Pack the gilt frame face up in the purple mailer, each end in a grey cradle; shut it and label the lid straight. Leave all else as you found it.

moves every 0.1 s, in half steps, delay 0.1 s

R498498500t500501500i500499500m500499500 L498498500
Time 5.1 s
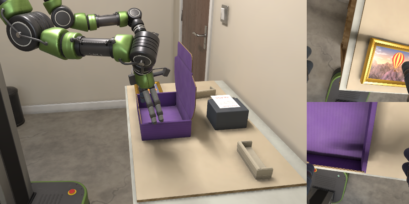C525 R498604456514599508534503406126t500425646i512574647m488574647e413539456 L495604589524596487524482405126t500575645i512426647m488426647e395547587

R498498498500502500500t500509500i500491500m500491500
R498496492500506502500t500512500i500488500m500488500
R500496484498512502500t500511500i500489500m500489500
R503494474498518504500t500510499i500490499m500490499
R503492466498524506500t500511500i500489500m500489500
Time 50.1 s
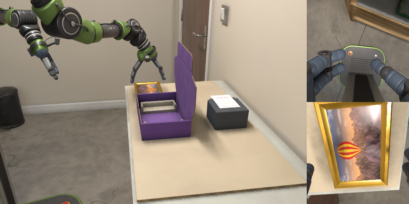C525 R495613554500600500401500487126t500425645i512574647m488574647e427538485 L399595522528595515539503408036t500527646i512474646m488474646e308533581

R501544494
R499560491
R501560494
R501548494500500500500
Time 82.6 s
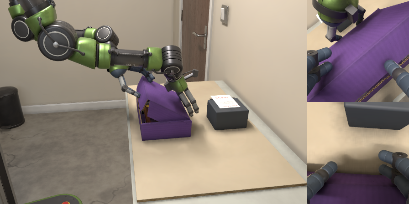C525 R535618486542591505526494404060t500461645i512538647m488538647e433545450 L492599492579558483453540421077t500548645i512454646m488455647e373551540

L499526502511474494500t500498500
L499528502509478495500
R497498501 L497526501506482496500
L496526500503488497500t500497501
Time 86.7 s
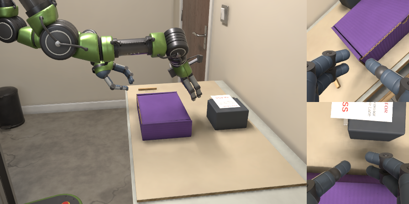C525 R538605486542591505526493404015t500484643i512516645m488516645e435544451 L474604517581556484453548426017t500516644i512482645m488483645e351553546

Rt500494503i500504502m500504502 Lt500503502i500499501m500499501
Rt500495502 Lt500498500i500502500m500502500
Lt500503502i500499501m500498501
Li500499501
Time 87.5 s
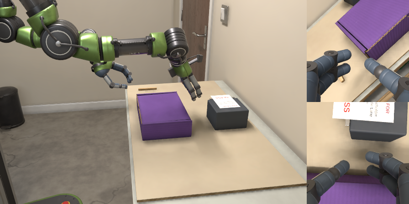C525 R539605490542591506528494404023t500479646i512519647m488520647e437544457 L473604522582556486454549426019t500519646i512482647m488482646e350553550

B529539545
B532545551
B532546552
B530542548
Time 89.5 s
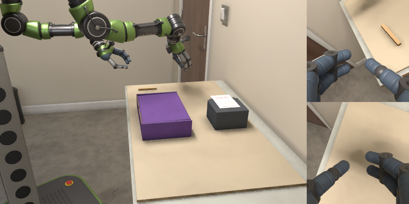C525 R538605571539591515550493414024t500479646i512519647m488520647e447544511 L467605586583556506473549417020t500519646i512482647m488482646e341553581

R506502477488504496500
R514504453478508493500
R520508432470512489500
R526512418463516489500
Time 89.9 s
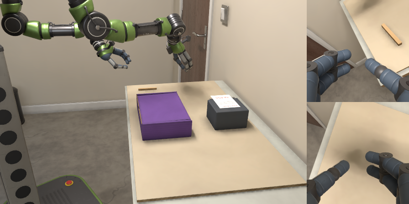C525 R540605566542590507547484413024t500479646i512519647m488520647e447545510 L467605586583556506473549417020t500519646i512482647m488482646e341553581

R528514413460518486500
R529512411457518487500
R527512410455518486500
R529512408455516486500
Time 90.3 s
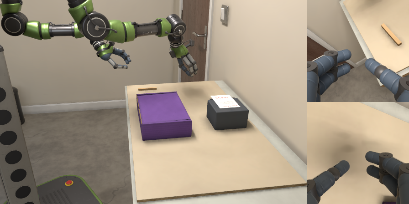C525 R545608551548586481536461416024t500479646i512519647m488520647e447545510 L467605586583556506473549417020t500519646i512482647m488482646e341553581

R527512407457516484500
R527510407457516484500
R527510407457518484500
R525510406457518484500
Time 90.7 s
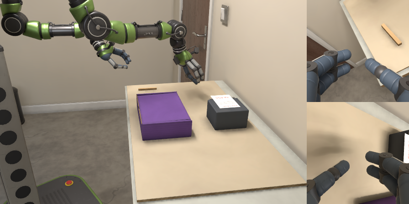C525 R551610534552572455524437426024t500479646i512519647m488520647e448544510 L467605586583556506473549417020t500519646i512482647m488482646e341553581

R525510406457516484500
R522510410460514486500
R520506419464512487500
R514504440475510490500
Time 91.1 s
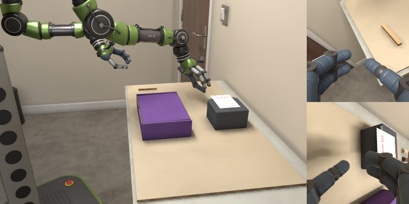C525 R555612517552554434511419443024t500479646i512519647m488520647e453542511 L467605586583556506473549417020t500519646i512482647m488482646e341553581

R508502463485506493500
R502498484
hold
hold
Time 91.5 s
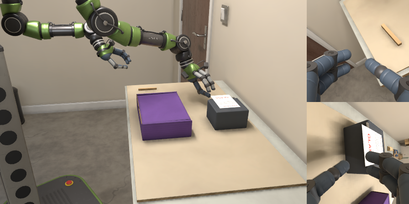C525 R557612511552546428506414450024t500479646i512519647m488520647e454541511 L467605586583556506473549417020t500519646i512482647m488482646e341553581

hold
R506500492
R516500482
R532500469499500502500
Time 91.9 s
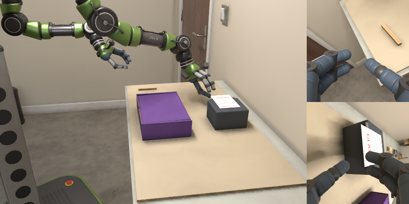C525 R558612509552545428506414450024t500479646i512519647m488520647e456540511 L467605586583556506473549417020t500519646i512482647m488482646e341553581

R539500460t500505500i500496500m500495500
R536498460i500495500
R526498467t500505500i500495500m500494500
R512498481t500505500i500495500m500494500
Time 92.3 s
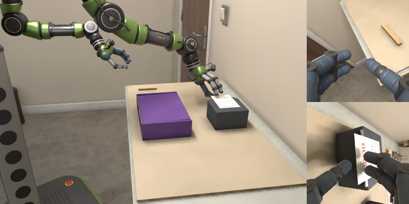C525 R565613503551545427507413451015t500483646i512515647m488515647e462537510 L467605586583556506473549417020t500519646i512482647m488482646e341553581

R505496491t500505500i500495500m500494500
Rt500505500i500495500m500494500
Rt500506500i500495500m500494500
Rt500506500i500495500m500497500
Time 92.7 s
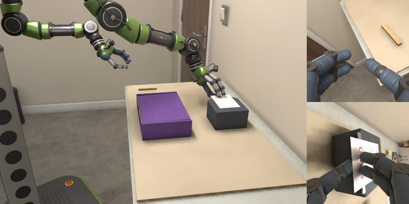C525 R566612502551546427507413451004t500489646i512510647m488510648e463536510 L467605586583556506473549417020t500519646i512482647m488482646e341553581

Rt500506500i500494500m500499499
Rt500503498i500498499m500495498
Rt500505497i500497498m500491497
Rt500507496i500495497m500489496
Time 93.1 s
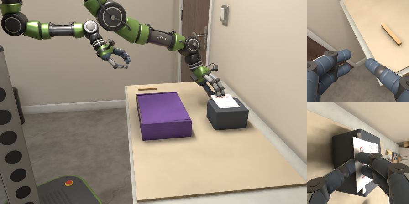C525 R566612502551545427507413451000t500491646i512507646m488510648e463536510 L467605586583556506473549417020t500519646i512482647m488482646e341553581

Rt500508496
hold
R497498500 L501498508500502500500
R496494502 L508496522502504501500
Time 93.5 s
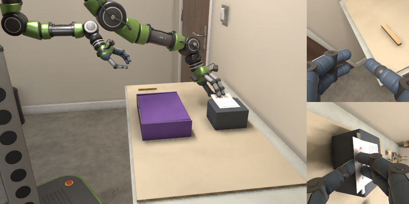C525 R566612502551545427507413451000t500492645i512506646m488510647e463536510 L467605586583556506473549417020t500519646i512482647m488482646e341553581

R496484505 L522492547505510504500
R495472509t500506497 L535486578511516506500
R495456516 L546482604514522508500
R494438524t500507497i500495498 L551480621514524511500
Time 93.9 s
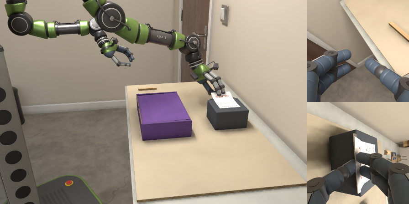C525 R566609503551546427507413450000t500494644i512506646m488507647e461537510 L473603597582558501465552422020t500519646i512482647m488482646e351553584

R494420524498502499500t500503499i500496498m500496498 L549480622513524510500
R494404521 L544480613513522510500
R495394516t500504499i500495498 L534484587509518507500
R494392511t500505498m500495498 L521488554
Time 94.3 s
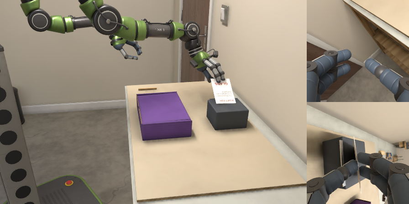C525 R565593507551545427506413451000t500493644i512507646m488507647e457540510 L481600617578562495452555432020t500519646i512482647m488482646e368549593

R495412504t500506498i500494498m500494498 L509492527505504504500
R497440500i500494497
R497468498 L500496503502500501500
Rt500503499i500496498m500496498 L498500499
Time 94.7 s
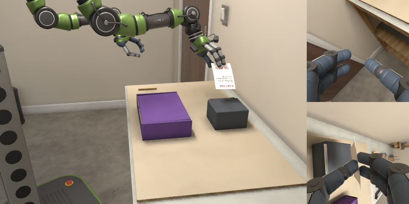C525 R565582507551545427507413451000t500493645i512506646m488507647e456540510 L482599620577564494449555434020t500519646i512482647m488482646e372548596

hold
L497500500
hold
hold
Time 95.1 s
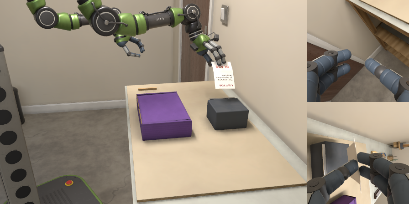C525 R565581507551545427506413451000t500493645i512507646m488507647e456540510 L483600620577564494449555433020t500519646i512482647m488482646e372548596

hold
hold
R496496499
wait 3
B500500498
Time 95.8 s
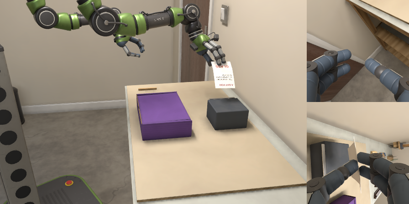C525 R565581507551545427506413451000t500493645i512507646m488507647e456540510 L482600620577564494449555433020t500519646i512482647m488482646e372548596

B500500492
B500500482
B500501472
B499501464
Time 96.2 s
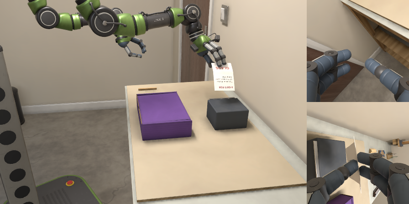C525 R564581497547545424504413451000t500493645i512507646m488507647e455540505 L487600615576564490446555436020t500519646i512482647m488482646e375548595

B499501456
B499501448
B500501441
B500501435
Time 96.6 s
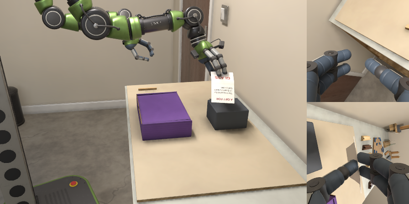C525 R556581467535545418496413451000t500493645i512507646m488507647e450540492 L498599595574564479437555445020t500519646i512482647m488482646e385548593

B499501429
B499501425
B499501422
B499501420
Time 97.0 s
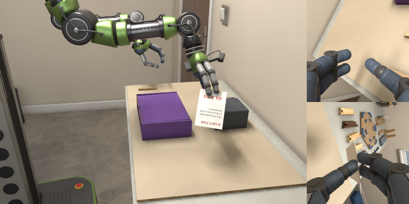C525 R538581425516545412485413453000t500493645i512507646m488507647e440540473 L510600563567564463426555460020t500519646i512482647m488482646e399548586

B499501419
R498498502 B499502419
B499502420
Ri500495498 B499501422
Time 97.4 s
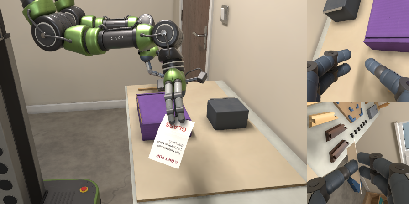C525 R508581386494545411474413458000t500493645i512507646m488507647e424540456 L514600526556564447419555480020t500519646i512482647m488482646e412548576

B500501426
B500501431
B499501436
B499501442
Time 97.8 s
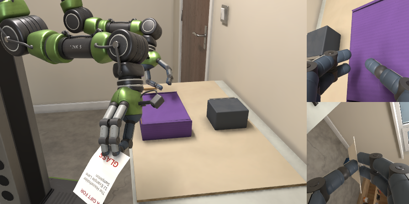C525 R474581358475545414466413464000t500493645i512507646m488507647e407540445 L510600494544564437416555497020t500519646i512482647m488482646e421548564

B499501449
B500501457
B500501466
B500500475
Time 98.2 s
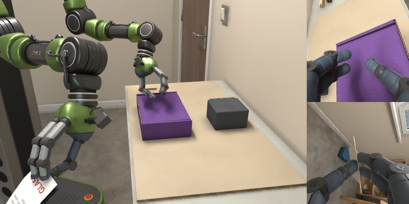C525 R450581345464545418461413469000t500493645i512507646m488507647e396540440 L504599475535564431417555509020t500519646i512482647m488482646e425548556

B500500484
B500500492
hold
hold
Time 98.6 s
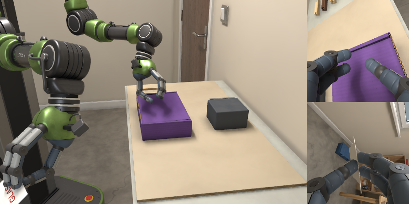C525 R445581342461545420461413470000t500493645i512507646m488507647e393540439 L502600470533564430417555511020t500519646i512482647m488482646e426548554

hold
hold
hold
R504500516500492500500 L504484498498500496500
R513500536500482500500 L510464498495502493500
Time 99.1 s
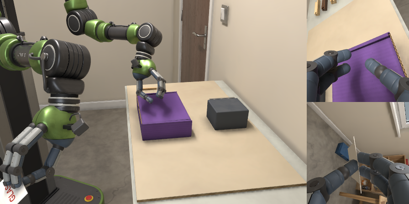C525 R445581343462545419461413470000t500493645i512507646m488507647e393540439 L502599470533564430417555511020t500519646i512482647m488482646e426548554

R526502569500466500500 L521432493492502486500
R538504597501452502500 L529406492487502479500
R546506617501442502500 L535382490485504474500
R549506625501436502500i500493497 L534372493486504471500
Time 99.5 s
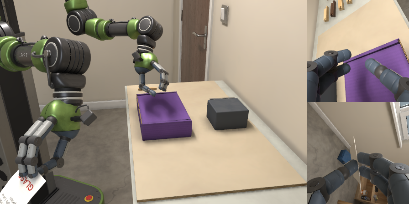C525 R450582354479545413468413462000t500493645i512507646m488507647e385546449 L507587469537557427422562509020t500519646i512482647m488482646e426548555

R551506628502434499500t500505498m500495498 L533366497485506469500
R553504628502432499500m500494498 L531366502485504469500
R552504626502432499500 L530366509486506467500
R550504627501432502500 L529370518488506466500
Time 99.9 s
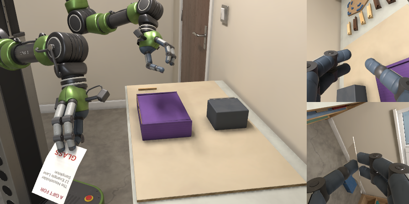C525 R461583376515546413486413452000t500493645i512506646m488507647e374551460 L513564468544543421435576505020t500519646i512482647m488482646e428547555

R550506626501432502500 L538388534495508467500
R550506626501432502500 L550416548501510471500
R550504626502430499500 L564468556509512481500
R549504625502430499500 L574520558515512494500
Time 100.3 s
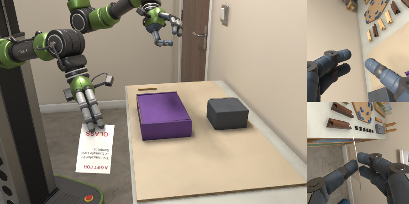C525 R470584399548547426507414450000t500493645i512506646m488507647e365552466 L520546474547533418451587507020t500519646i512482647m488482646e433546555

R549504625502430499500 L571570553518510508500
R549504625502432499500 L564598545518510518500
R549504625502432499500 L549616540519508525500
R549504625502432499500 L537624537517508530500
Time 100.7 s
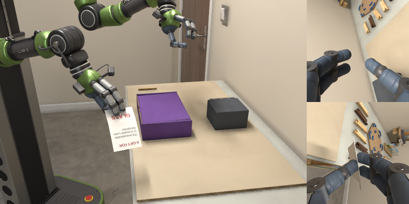C525 R480585421574547452527414456000t500493645i512506646m488507647e362553468 L532558482539543419448583519020t500519646i512482647m488482646e443541555

R548504623502432499500 L522628537516506534500
R548504623502432499500 L510628539516506539500
R549506625502432499500 L495626541515504541500
R549508625502430499500 L483620542513502542500
